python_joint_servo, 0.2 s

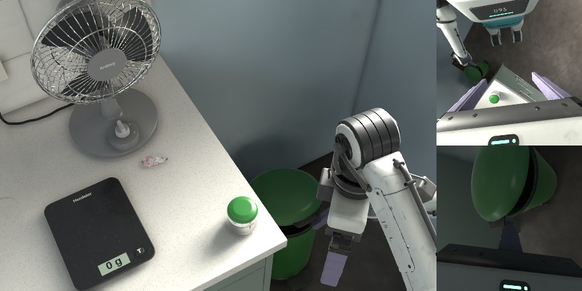R joints 56 10 136 68 146 76 -42, 407 -447 404, 57 28 -77, -78 -13 -62, 0. L joints 153 -5 -116 46 155 -115 51, 373 0 1155, 0 0 -100, 0 100 0, 128. Torso joints 176. Camera 411 454 1974, 19 -57 -80, -96 -28 -3
right.servo_j([0.974, 0.183, 2.375, 1.188, 2.550, 1.325, -0.735])
right.gripper.move(0.000)
left.servo_j([2.666, -0.079, -2.024, 0.802, 2.706, -2.011, 0.884])
left.gripper.move(0.128)
torso.move(0.176)

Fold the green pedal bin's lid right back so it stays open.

right.servo_j([1.102, 0.147, 2.329, 1.356, 2.528, 1.379, -0.728])
left.servo_j([2.666, -0.077, -2.024, 0.805, 2.706, -2.009, 0.884])
